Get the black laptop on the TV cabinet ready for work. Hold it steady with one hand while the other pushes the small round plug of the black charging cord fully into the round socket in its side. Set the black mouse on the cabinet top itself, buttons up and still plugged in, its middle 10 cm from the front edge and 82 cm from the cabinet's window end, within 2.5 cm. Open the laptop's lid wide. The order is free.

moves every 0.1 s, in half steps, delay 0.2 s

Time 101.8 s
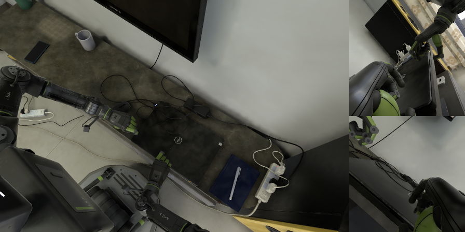C567 R489748302519582554527442577024t517520606i516574608m506543575r490540566l478539560e529684221 L456742333550583478424555534024t516480606i517426607m506456575r490460566l479461560e358668358

L500500500
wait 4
R502500499
hold
hold
hold
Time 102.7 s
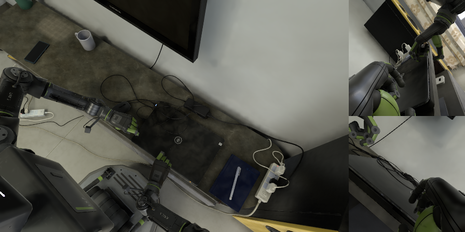C567 R490749302519582554527442577024t517520606i516574608m506543575r490540566l478539560e529685221 L456743333550584478424555534024t516480606i517426607m506456575r490460566l479461560e358669358

R503498501
R505498504
R506498508
R507498510
R507498510
R506498508
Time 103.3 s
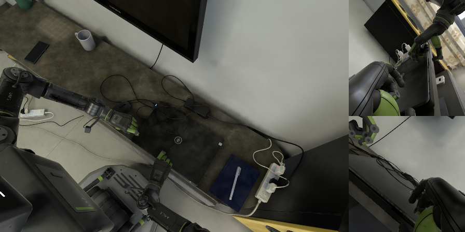C567 R491749303519582554527443577024t517520606i516574608m506543575r490540566l478539560e529684222 L456743333550584478424555534024t516480606i517426607m506456575r490460566l479461560e358669358

R506498508
R506500508
R507500510
R499498498
